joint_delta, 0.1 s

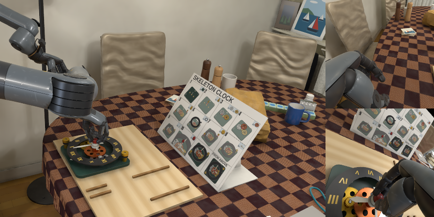R joints 66 70 -77 124 -136 85 -74, 472 -183 91, 1 -1 -100, 85 -53 1, 6, tips 9 35 123, 24 54 124, 6 60 125, -13 40 61. L joints 76 94 -83 131 -127 46 -65, 497 168 175, 18 -51 -84, -87 -48 10, 13, tips 16 -26 123, 25 -67 125, 6 -43 74, -13 -40 67. Torso joints 618. Base. Camera -13 -1092 736, 59 68 -44, 79 -61 11

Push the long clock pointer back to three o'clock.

R497454513470520595598494t514532486i499487495m500480489r500501497 L501501501505498502503501t500500500i499500500m500500500r500500500 B500500500
